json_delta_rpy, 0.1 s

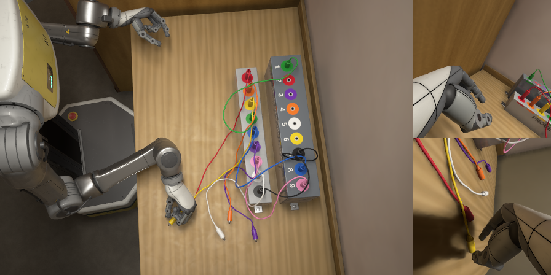R 351 -409 33, -50 -50 -71, 70 -71 0, 13, tips 15 30 134, 16 71 136, 7 47 80, -11 44 71. L 415 156 160, 54 -67 -51, -78 -63 0, 12, tips 15 -30 134, 17 -71 135, 7 -47 80, -11 -44 71. Base. Camera 443 -519 1460, 4 24 -97, 98 -18 -1

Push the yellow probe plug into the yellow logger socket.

{"right": {"position": {"x": 0.1, "y": 0.0, "z": -5.3}, "rotation": {"roll": -0.1, "pitch": -0.1, "yaw": -0.1}}}
